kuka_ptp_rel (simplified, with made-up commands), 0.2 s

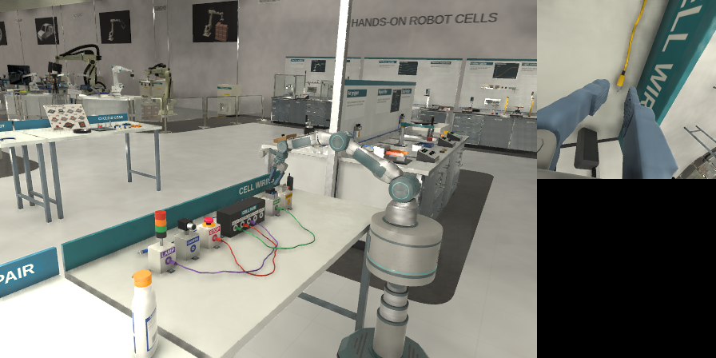R joints 15 57 51 1 50 85, 828 -206 98, 35 -8 -93, 92 -17 36, 28. Torso joints 227. Base. Camera -21 1874 736, 37 -89 -27, -92 -40 4

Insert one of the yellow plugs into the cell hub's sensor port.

PTP_REL {A1 0.68, A2 3.15, A3 -3.68, A4 0.05, A5 1.03, A6 0.30}
SET_base({forward -0.1, left -0.3, turn_left -0.02})
